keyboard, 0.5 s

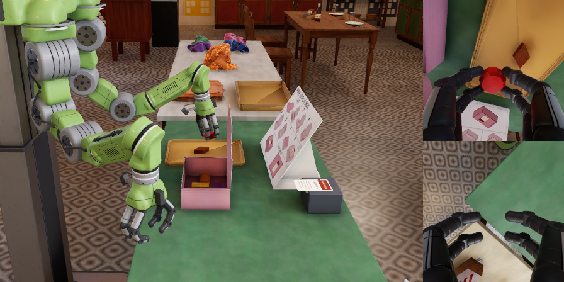R -145 637 933, 0 100 0, 65 0 76, 34, tips 18 -25 131, 18 25 130, -18 25 131, -18 -25 131. L -5 680 1693, 17 98 6, -36 0 93, 29, tips 19 21 146, 18 -24 146, -18 -24 146, -18 21 147. Base. Camera 797, 0 39 92, 100 -1 0

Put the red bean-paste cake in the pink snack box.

R> x1 L> d1 r1 s129 e10 x16
